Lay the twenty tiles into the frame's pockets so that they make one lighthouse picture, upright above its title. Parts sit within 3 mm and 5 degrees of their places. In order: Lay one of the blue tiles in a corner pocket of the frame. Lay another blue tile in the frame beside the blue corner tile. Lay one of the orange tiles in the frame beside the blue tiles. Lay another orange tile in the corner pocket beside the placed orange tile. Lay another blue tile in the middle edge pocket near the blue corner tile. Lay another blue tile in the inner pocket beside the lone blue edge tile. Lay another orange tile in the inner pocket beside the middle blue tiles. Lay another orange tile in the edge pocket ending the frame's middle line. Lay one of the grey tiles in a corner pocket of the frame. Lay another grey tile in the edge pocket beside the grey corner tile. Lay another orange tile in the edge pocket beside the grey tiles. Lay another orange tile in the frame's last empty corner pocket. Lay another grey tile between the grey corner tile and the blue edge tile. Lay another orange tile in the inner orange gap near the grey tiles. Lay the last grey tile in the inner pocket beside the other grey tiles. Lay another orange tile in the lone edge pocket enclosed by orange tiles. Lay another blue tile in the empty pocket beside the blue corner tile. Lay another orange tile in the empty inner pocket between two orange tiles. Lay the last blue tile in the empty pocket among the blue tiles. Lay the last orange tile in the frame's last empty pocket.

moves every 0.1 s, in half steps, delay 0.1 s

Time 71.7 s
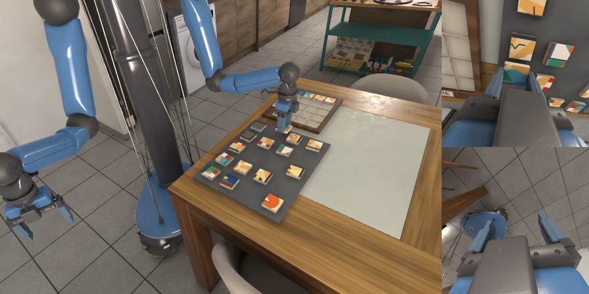C540 R371655358500600500413500451094e377622434 L555664473499600499441499419049e488626511

L565498615
L567500617
L565502613
L561504609
L554510596
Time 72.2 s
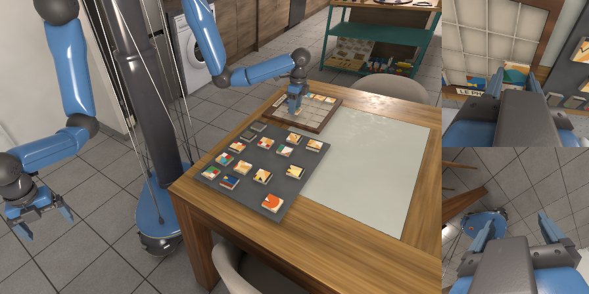C540 R371655358500600500413500451094e377622434 L573664505499600499441499420049e496625516

L543514576502502498500
L530512551
L517508527
L506506510500500500500
L502502504
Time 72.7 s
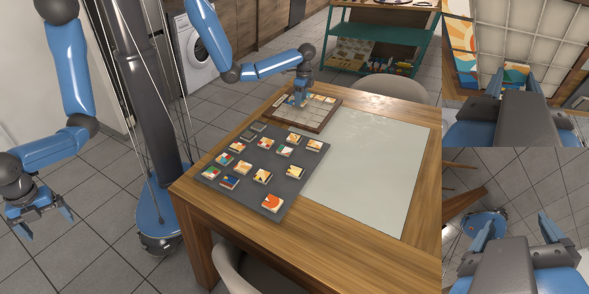C540 R371655358500600500413500451094e377622434 L582667523500600500440500420049e504623521

hold
hold
hold
hold
L500506500
L500514502
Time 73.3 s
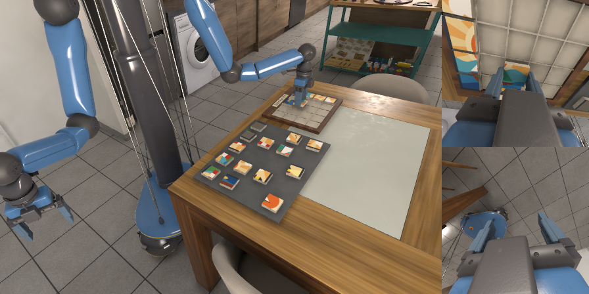C540 R371655358500600500413500451094e377622434 L583668523500600500440500420049e504623521

L500518502
L500516500
L500510500
L500506500
hold
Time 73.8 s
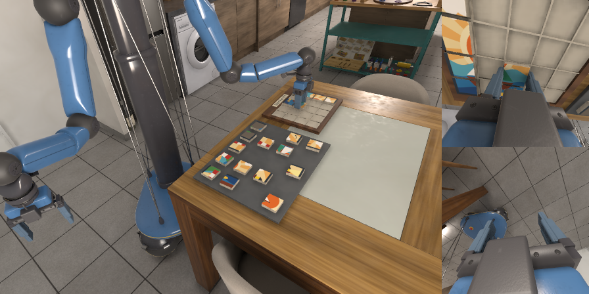C540 R371655358500600500413500451094e377622434 L583672524500600500440500420049e504623521

hold
L498500500500500500517
hold
L500500500
hold
hold
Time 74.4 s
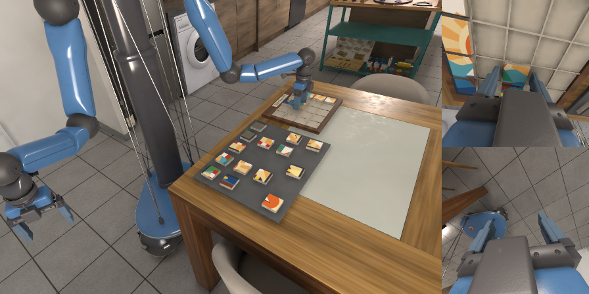C540 R371655358500600500413500451094e377622434 L583672523500600500440500420066e503623521

hold
L500498500
L496488498500498500500
L492478490500496500500
L479468473500488500500
L466464456500480500500
L451474434500470500500
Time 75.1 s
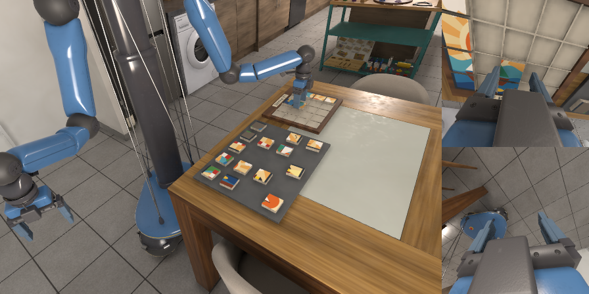C540 R371655358500600500413500451094e377622434 L580668521500600500444500417066e502624520

L438488415500462500500
L430496407500458502500
L426500403498454502500
L426500401498454500500
L426500403498454500500
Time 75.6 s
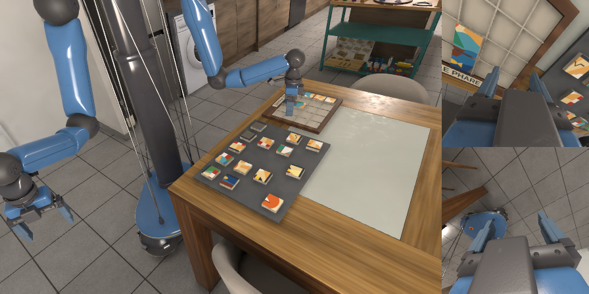C540 R371655358500600500413500451094e377622434 L563664498500600500477500403066e489627516

L426500403498454502500
L426502401498456502500
L426502401500456502500
L424500399500454502500
L426500399498454500500
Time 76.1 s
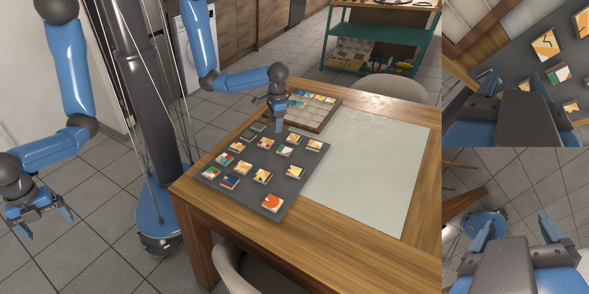C540 R371655358500600500413500451094e377622434 L543664470500600501520501402066e481628515

L426500401498454500500
L426500401498454502500
L426500401498454502500
L428504403498456500500
L434508409498460500500
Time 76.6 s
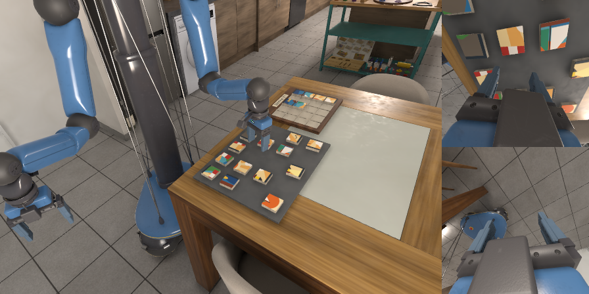C540 R371655358500600500413500451094e377622434 L522664443500600501560501420066e481627508

L445510425498466502500
L458512444498474502500
L475510467498486502500
L489506483498494500500
L496504494
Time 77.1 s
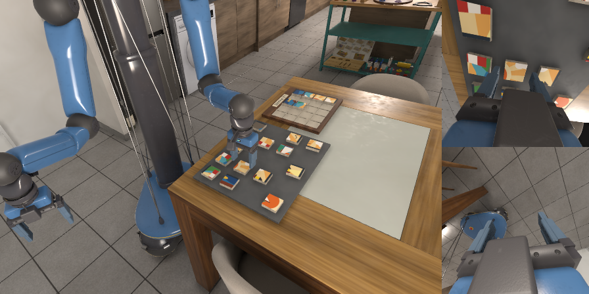C540 R371655358500600500413500451094e377622434 L509667425500600500580500440066e482625498

hold
hold
hold
hold
L500508502
L500518502
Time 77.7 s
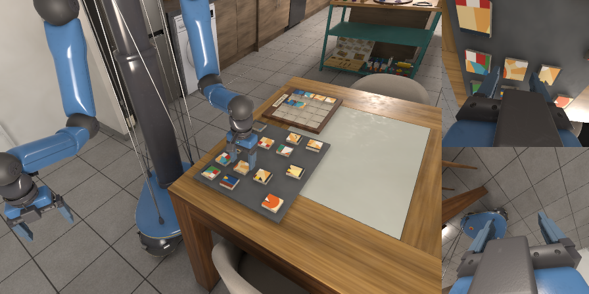C540 R371655358500600500413500451094e377622434 L509667424500600500580500441066e482625498

L500520502
L500518500
L500512500
L500506500
hold
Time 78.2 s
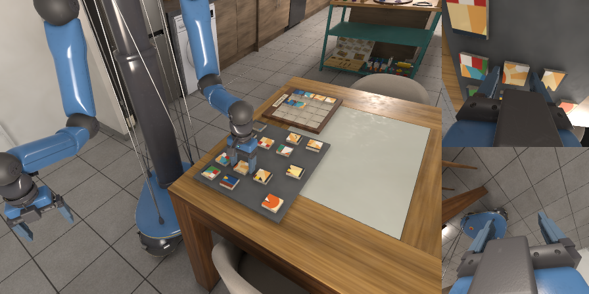C540 R371655358500600500413500451094e377622434 L509672425500600500580500441066e481625499

hold
hold
L500500500500500500470
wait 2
L500498500
hold
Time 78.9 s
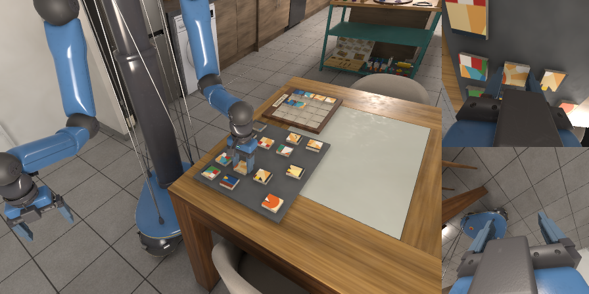C540 R371655358500600500413500451094e377622434 L509672425500600500580500441049e481625499

hold
L502494502
L506482506500502500500
L515472517500508500500
L529464531500516500500
L548468552500526500500
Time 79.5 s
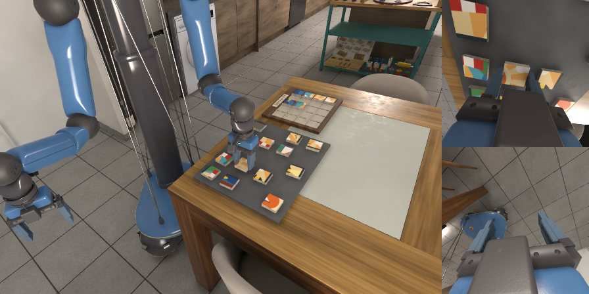C540 R371655358500600500413500451094e377622434 L510669426500600500579500438049e482625499

L565480571502536500500
L576492581502540500500
L582498588500544500500
L584500590500544500500
L584500592502544498500
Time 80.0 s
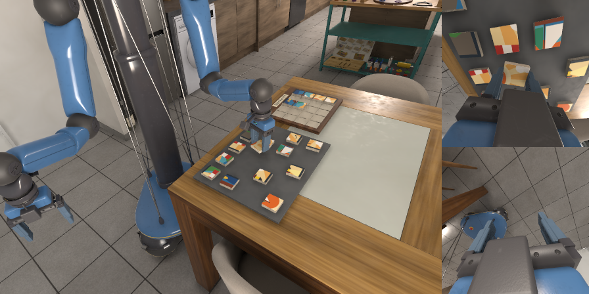C540 R371655358500600500413500451094e377622434 L529664446499600499553500415049e483627508

L586500592502546498500
L586500590502546498500
L586500590502546498500
L586500592502546498500
L586500592502544498500
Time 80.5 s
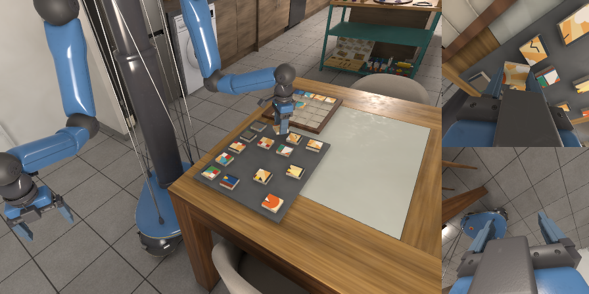C540 R371655358500600500413500451094e377622434 L552664471499600499513500401049e487627511

L586500590500544498500
L586500590500546500500
L586500592502546500500
L586502590502544498500
L582504586502542498500
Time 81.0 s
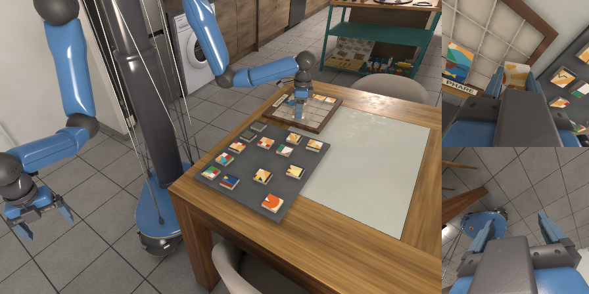C540 R371655358500600500413500451094e377622434 L575664496499600499470499405049e500624514

L571508575502538498500
L555512559500530498500
L538512540500520498500
L521508521502510498500
L510504508502504500500
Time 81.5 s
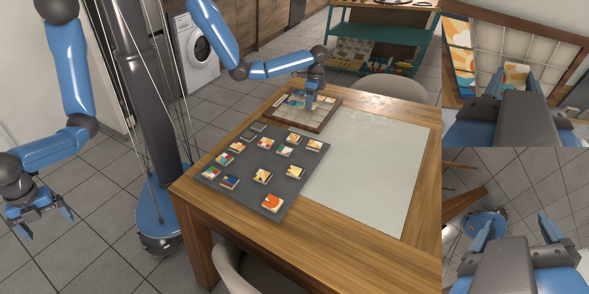C540 R371655358500600500413500451094e377622434 L592667514500600499441499419049e514619518

L504502502500502500500
L500500500
hold
hold
hold
L498508500
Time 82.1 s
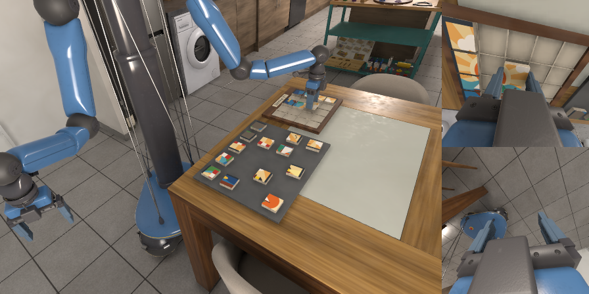C540 R371655358500600500413500451094e377622434 L594668515500600500440500420049e514618518

L496516500
L498516500
L500514502
L500510502
L498508500
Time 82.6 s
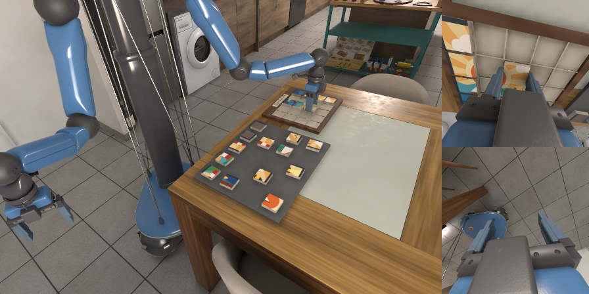C540 R371655358500600500413500451094e377622434 L593671515500600500440500420049e514619518

hold
L500500500
hold
hold
L500500500500500500517
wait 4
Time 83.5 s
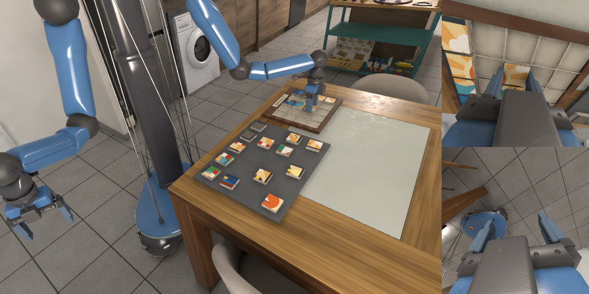C540 R371655358500600500413500451094e377622434 L593672515500600500440500420049e514619518

hold
L498494498
L496482496
L491472484
L482464465
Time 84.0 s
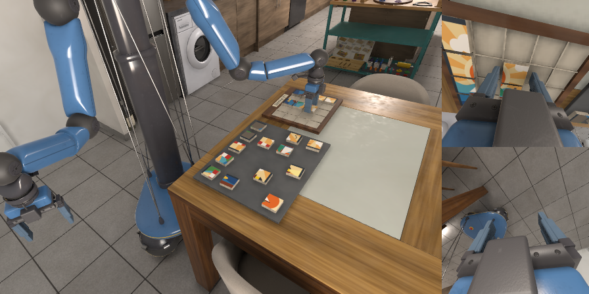C540 R371655358500600500413500451094e377622434 L593671515500600500440500420066e513619518

L468468445500498500500
L457480426
L452492412
L448498406500498500500
L446500406
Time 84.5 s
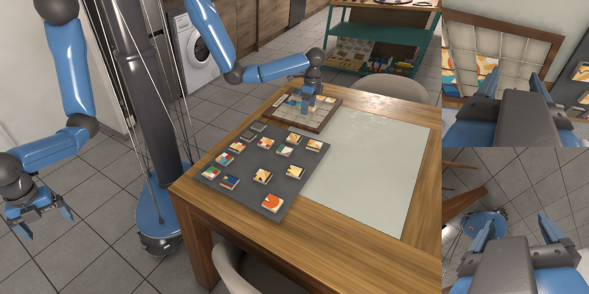C540 R371655358500600500413500451094e377622434 L583664498500600500441500420066e507622513

L446500406498498502500
L448502406498498502500
L450504408
L456508420500498500500
L465512438
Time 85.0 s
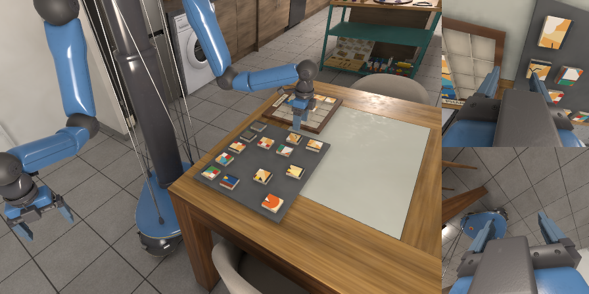C540 R371655358500600500413500451094e377622434 L569665471500600500442500418066e499623507

L476512459
L487510479
L496506492
hold
hold
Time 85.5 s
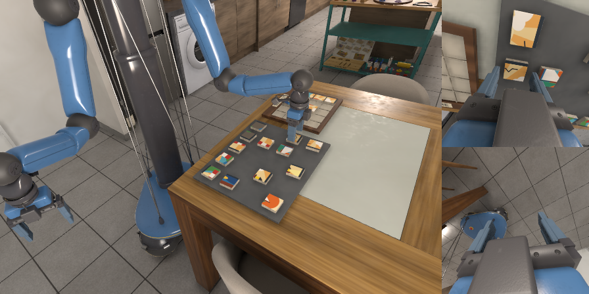C540 R371655358500600500413500451094e377622434 L563668461500600501443501418066e497623504

hold
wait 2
L500508502
L498518502
L498520502
L500516500
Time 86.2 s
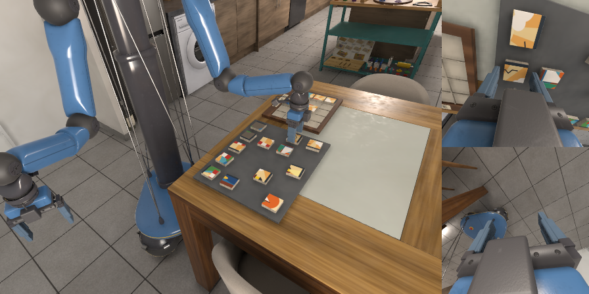C540 R371655358500600500413500451094e377622434 L563670461500600500443500418066e497624504

L500512500
L500506500
hold
hold
L500500500500500500470
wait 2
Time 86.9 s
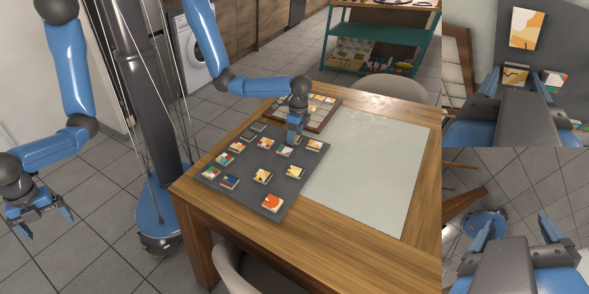C540 R371655358500600500413500451094e377622434 L563672461500600500443500418066e497624505

hold
hold
hold
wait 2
L502492502
L504482506
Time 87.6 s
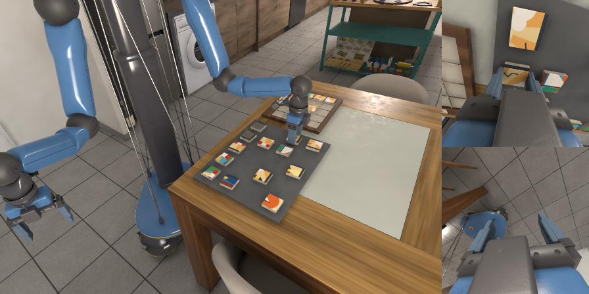C540 R371655358500600500413500451094e377622434 L563672461500600500443500418049e497624505

L513472515
L527464529
L542468546
L557482563500502500500
L567492573
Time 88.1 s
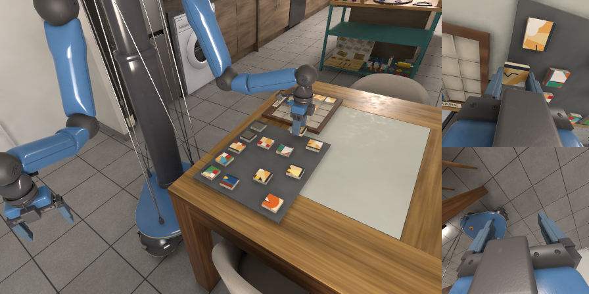C540 R371655358500600500413500451094e377622434 L569665468500600500443500418049e500623505

L573496579500502500500
L574498581
L572500581
L571502579502502498500
L569504577
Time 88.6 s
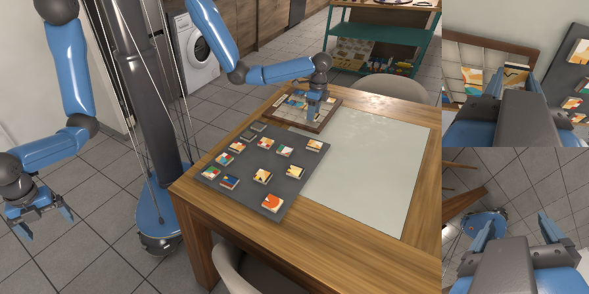C540 R371655358500600500413500451094e377622434 L589664490499600499442499419049e513619510

L561506567500502500500
L548512552500502500500
L533512533
L515510517
L506504506
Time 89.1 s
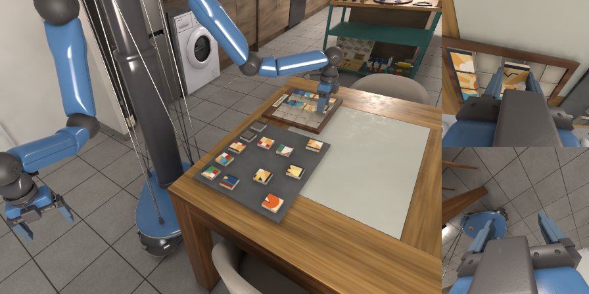C540 R371655358500600500413500451094e377622434 L603667506499600500440499420049e524612514

hold
hold
L500500500
hold
hold
L500508502
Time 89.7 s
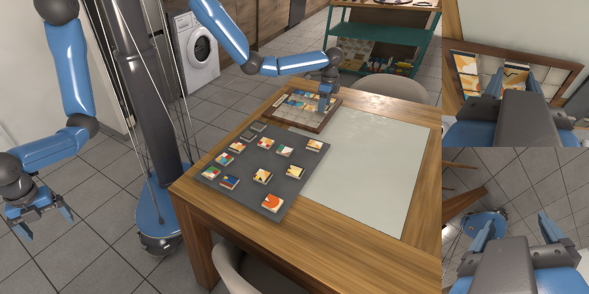C540 R371655358500600500413500451094e377622434 L604668507500600500440500420049e525612515

L500516502
L500516502
L500514500
L500510500
L498506500
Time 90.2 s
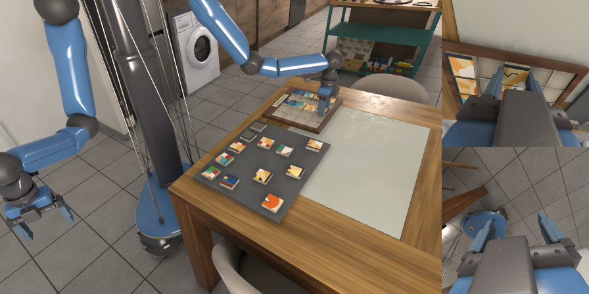C540 R371655358500600500413500451094e377622434 L604672507500600500440500420049e525612515

L500502500
hold
L500500500
hold
L500500500500500500517
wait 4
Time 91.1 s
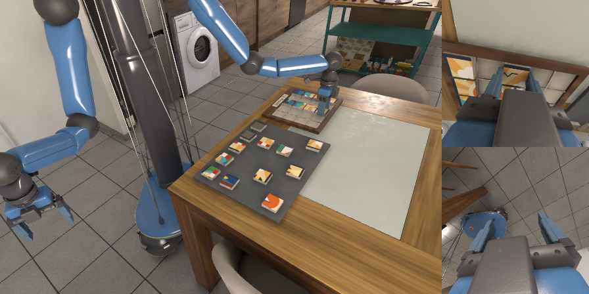C540 R371655358500600500413500451094e377622434 L604672507500600500440500420055e525612515

hold
L498498500
L494488500
L488476495
L471468487
